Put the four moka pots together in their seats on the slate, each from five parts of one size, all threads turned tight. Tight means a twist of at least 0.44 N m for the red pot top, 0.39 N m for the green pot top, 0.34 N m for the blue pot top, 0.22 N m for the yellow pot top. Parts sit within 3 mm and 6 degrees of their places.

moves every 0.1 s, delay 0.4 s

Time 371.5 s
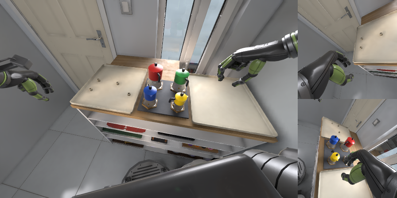C551 R573559321493600500428495570031t515524624i524569625m507570625r490540566l479539559e631554258 L396576316500600500538500407031t516476624i523431625m506430625r490460566l479461559e367546229

hold
hold
hold
hold
hold
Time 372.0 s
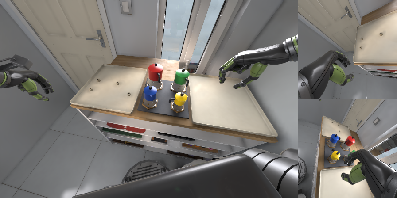C551 R574560320493600500429495570031t515524624i524569625m507570625r490540566l479539559e632556256 L396576316500600500538500407031t516476624i523431625m506430625r490460566l479461559e367546229

R500499500
hold
hold
hold
hold
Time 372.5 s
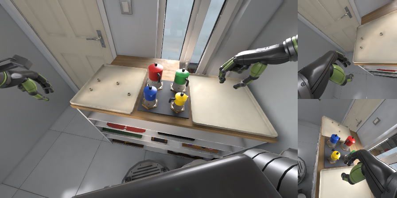C551 R574560320493600500429495570031t515524624i524569625m507570625r490540566l479539559e632556256 L396576316500600500538500407031t516476624i523431625m506430625r490460566l479461559e367546229

done
